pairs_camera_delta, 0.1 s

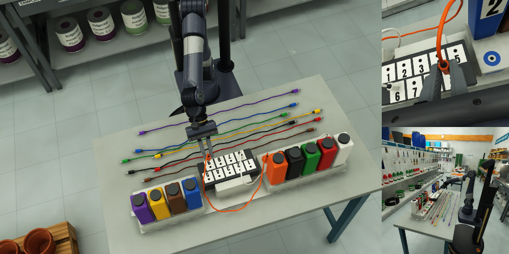R 64 104 1450, 26 94 21, -96 28 -7, 15. Base. Camera 1443, -10 -54 -83

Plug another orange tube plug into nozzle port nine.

position x=+3 y=+12 z=+9 rotation rx=+0.0 ry=-0.1 rz=+0.0 grip=-15
